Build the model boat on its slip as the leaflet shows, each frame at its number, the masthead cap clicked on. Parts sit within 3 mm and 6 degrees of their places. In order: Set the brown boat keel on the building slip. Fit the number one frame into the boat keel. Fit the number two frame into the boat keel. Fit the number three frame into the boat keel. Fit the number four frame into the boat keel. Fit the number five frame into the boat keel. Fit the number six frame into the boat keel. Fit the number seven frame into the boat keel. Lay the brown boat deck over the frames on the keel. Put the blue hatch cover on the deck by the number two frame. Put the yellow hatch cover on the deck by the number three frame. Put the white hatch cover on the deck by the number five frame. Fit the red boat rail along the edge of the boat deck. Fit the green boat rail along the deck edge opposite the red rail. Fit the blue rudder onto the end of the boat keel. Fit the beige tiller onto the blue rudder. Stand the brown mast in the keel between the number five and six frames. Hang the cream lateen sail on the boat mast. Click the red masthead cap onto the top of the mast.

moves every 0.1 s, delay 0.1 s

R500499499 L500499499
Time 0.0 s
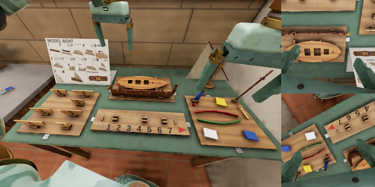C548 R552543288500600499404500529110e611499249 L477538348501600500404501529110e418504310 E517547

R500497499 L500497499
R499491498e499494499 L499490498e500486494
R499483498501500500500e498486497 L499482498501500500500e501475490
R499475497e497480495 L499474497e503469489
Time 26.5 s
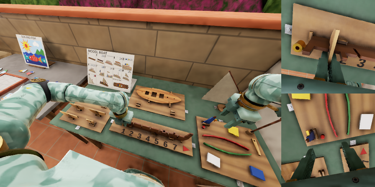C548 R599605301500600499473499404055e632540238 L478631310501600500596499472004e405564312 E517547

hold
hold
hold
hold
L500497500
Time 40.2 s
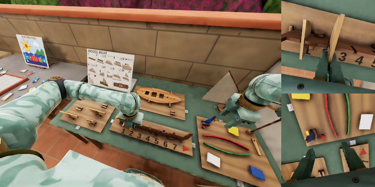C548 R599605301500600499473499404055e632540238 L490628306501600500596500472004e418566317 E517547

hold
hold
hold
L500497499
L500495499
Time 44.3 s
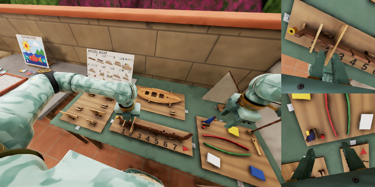C548 R599605301500600499473499404055e632540238 L485617312501600499600499498016e412557318 E517547

L478495528500482500500
L477498529500481500500
L477499529500481500500
L477500529500481500500
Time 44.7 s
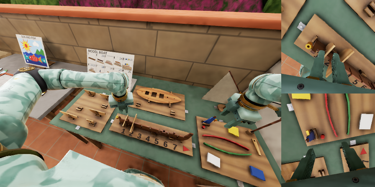C548 R599605301500600499473499404055e632540238 L477616323501600499598499522016e405554315 E517547

L478500529501481501500
L477500529501481501500
L477499529501481500500
L477499530500481500500
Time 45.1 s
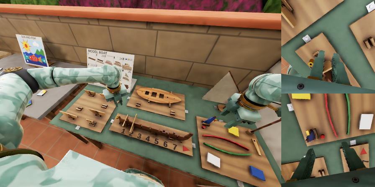C548 R599605301500600499473499404055e632540238 L466616337501600500586499551016e398552311 E517547

L478500529500481500500
L478500529501481500500
L477500529501481501500
L477500529500481501500
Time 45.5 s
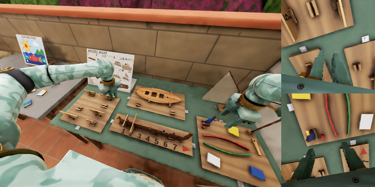C548 R599605301500600499473499404055e632540238 L457616350501600500568499573016e396551309 E517547

L477501529500481500500
L479504528501482500500
L481509525501483501500
L485514519501485501500
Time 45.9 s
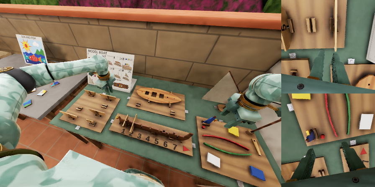C548 R599605301500600499473499404055e632540238 L448618361501600500547500589016e397552310 E517547

L489519513501486500500
L493521508501488500500
L497520504501491500500
L499514501500494500500
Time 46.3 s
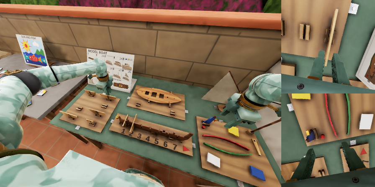C548 R599605301500600499473499404055e632540238 L445626366501600500530499595016e399555311 E517547

L500507500
hold
hold
hold
L500508499501500500500
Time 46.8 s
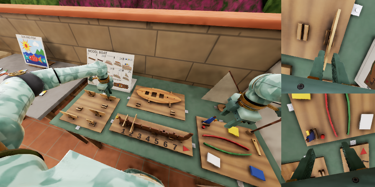C548 R599605301500600499473499404055e632540238 L445628366501600500528500596016e399556311 E517547

L500517499
L499523499
L500523500
L500517500
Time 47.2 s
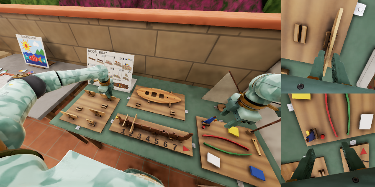C548 R599605301500600499473499404055e632540238 L444636366501600501528499596016e401560311 E517547

L500509499
L500503499
hold
L500500500
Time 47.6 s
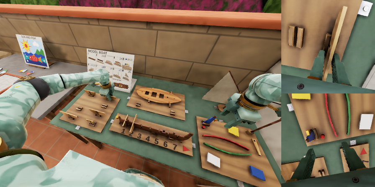C548 R599605301500600499473499404055e632540238 L445640366501600501528499596016e402561311 E517547

L500500500500500500484
hold
hold
hold
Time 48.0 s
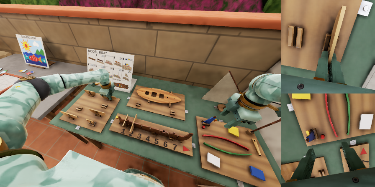C548 R599605301500600499473499404055e632540238 L445640366501600501528499596004e402561311 E517547

L500493499
L500482499
L499472500
L499469500
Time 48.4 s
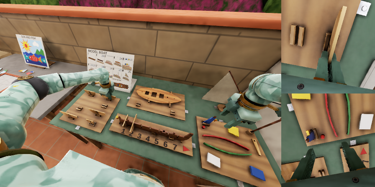C548 R599605301500600499473499404055e632540238 L445635366501600501528499596004e400559310 E517547

L501471498500503500500
L503476496500507500500
L507480492499511501500
L513483486499513500500
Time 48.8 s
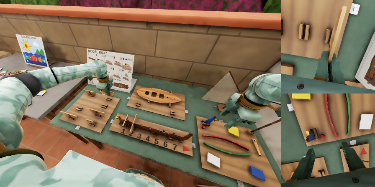C548 R599605301500600499473499404055e632540238 L445624365501600501534498594004e398554310 E517547

L518486481500515500500
L521489476500517500500
L524492472499519500500e501495502
L525494471499519500500
